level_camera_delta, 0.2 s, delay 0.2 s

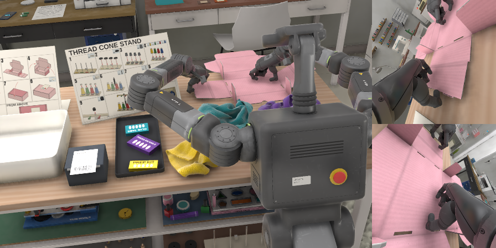R 297 857 1591, 2 98 18, -98 -1 20, 30, tips 16 16 107, 16 78 108, 6 44 74, -10 40 66, -21 39 59. L 4 842 1530, -11 95 28, -68 13 -72, 31, tips 15 -15 107, 16 -78 108, 6 -44 74, -10 -40 66, -22 -39 60. Base. Camera 856, -3 56 83, 100 5 0

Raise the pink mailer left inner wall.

R501509499499500498502t500500500i500503503m500500500r500500500l500500500 L502493501500500500499t501499499i500500501m500500500r500499500l500500500 B500500500
